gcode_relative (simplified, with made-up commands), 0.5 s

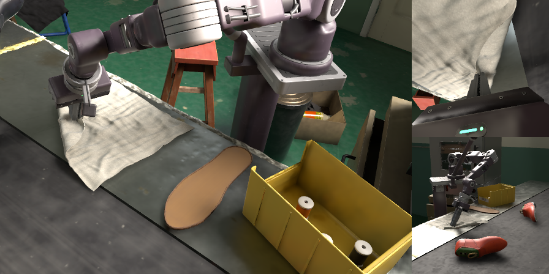R -20 -447 799, -46 -11 -88, 29 -96 -4, 2. Camera 756 -446 1380, -71 29 -64, 29 95 11

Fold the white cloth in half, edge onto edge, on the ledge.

G91 G1 X17.3 Y11.7 Z38.6 A-1.9 B-0.7 C-9.6 S4.4
